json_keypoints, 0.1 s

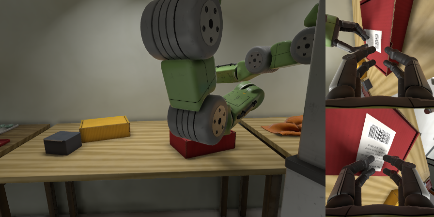R 537 -53 104, -16 41 -90, -36 82 44, 18, tips 18 -19 147, 18 15 147, -18 15 146, -18 -20 148. L 400 -50 129, 77 -1 -64, -64 1 -77, 19, tips 19 18 146, 18 -17 146, -18 -17 147, -18 17 147. Base. Camera -267 433 402, 90 -36 -23, -38 -93 -3
{"right": {"points": [556.3, -103.1, 211.7, 544.3, -68.9, 95.8, 530.4, -37.8, 112.6], "thumb": [17.6, -18.9, 147.0], "index": [18.4, 15.1, 146.7], "middle": [-18.4, 15.3, 146.4], "ring": [-18.4, -19.5, 147.9]}, "left": {"points": [308.3, -48.7, 206.5, 387.7, -50.0, 114.5, 412.6, -50.4, 144.1], "thumb": [18.5, 17.8, 146.3], "index": [18.4, -16.9, 146.4], "middle": [-18.4, -17.4, 146.8], "ring": [-18.4, 17.4, 146.5]}, "base": [0.0, 0.0, 0.000]}

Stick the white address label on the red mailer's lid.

{"right": {"points": [557.8, -104.4, 207.4, 548.9, -76.9, 87.7, 528.8, -31.9, 112.2], "thumb": [17.6, -34.9, 151.0], "index": [18.4, 15.4, 146.8], "middle": [-18.4, 15.9, 146.6], "ring": [-18.4, -36.0, 150.9]}, "left": {"points": [309.9, -49.4, 206.2, 389.0, -50.6, 113.9, 414.2, -51.0, 143.8], "thumb": [18.5, 17.9, 146.3], "index": [18.4, -17.3, 146.6], "middle": [-18.4, -17.8, 146.9], "ring": [-18.4, 17.2, 146.8]}, "base": [0.0, -0.2, 0.000]}
